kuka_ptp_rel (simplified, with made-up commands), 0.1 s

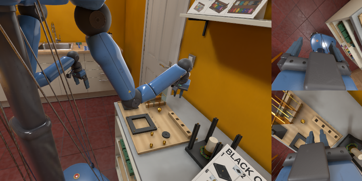R joints 26 19 102 14 -106 -35, 549 -388 222, 32 11 -94, 25 -97 -3, 23. L joints 6 -27 138 0 -99 0, 303 239 157, 20 2 -98, 10 -99 0, 94. Torso joints 831. Base. Camera -258 -640 671, 72 51 -48, 60 -79 6

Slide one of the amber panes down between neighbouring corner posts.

R: PTP_REL {A1 -2.12, A2 0.17, A3 -0.69, A4 1.03, A5 0.73, A6 -1.47}
